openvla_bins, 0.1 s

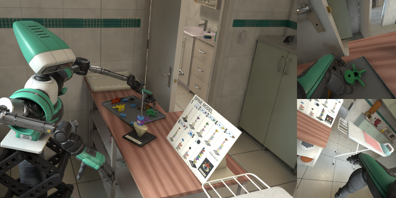R -193 285 1107, -7 91 41, 100 6 4, 96, tips 15 -12 123, 21 106 124, 4 106 125, -13 107 122, -28 104 102. L 7 50 2064, 14 98 12, -80 19 -57, 40, tips 15 -9 125, 15 -85 125, 7 -43 74, -10 -40 66, -22 -39 60. Base. Camera 958, 7 -91 -41

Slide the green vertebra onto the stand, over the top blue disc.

128 128 128 128 128 128 255 128 128 128 128 128 128 128 128 128 128 128 128 128 128 128 128 130 129 128 128 128 108 128 128 128 128 128 128 128 128 128 128 128 128 128 128 128 128 128 128
